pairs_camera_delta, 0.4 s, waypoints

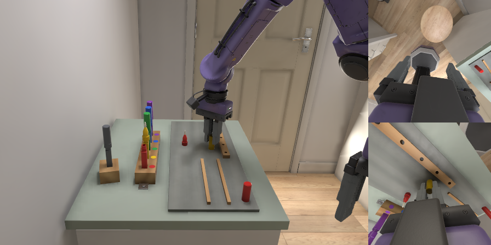R 84 47 839, -2 92 40, 80 26 -54, 17. L 250 137 343, -3 92 40, -58 -34 74, 94. Camera 421, 3 -92 -40

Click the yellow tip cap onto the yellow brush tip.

R: position x=-14 y=-26 z=-20 rotation rx=-0.1 ry=-3.8 rz=-1.5 grip=-17 | L: position x=+0 y=+0 z=+0
